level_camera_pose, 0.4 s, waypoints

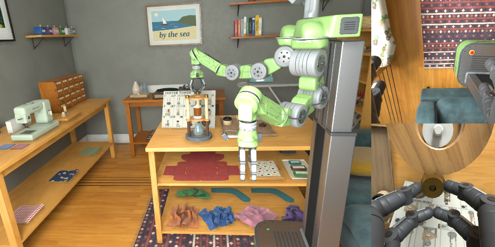R 64 373 1890, 0 100 0, -100 0 -3, 25, tips 17 -20 146, 18 21 147, -18 6 142, -18 -7 141. L 197 466 892, -1 100 0, 14 0 99, 126, tips 18 74 147, 18 -74 147, -18 -74 147, -18 74 147. Base. Camera 685, -2 31 95, 100 5 0
R516593723500600500400500497025t500500500i500500500m500500500r500500500 L549617473499600500514500599126t500500500i500500500m500500500r500500500 B500500500

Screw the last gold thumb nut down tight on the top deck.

R516591722500600500400500497045t501487500i500513499m500520503r500481503
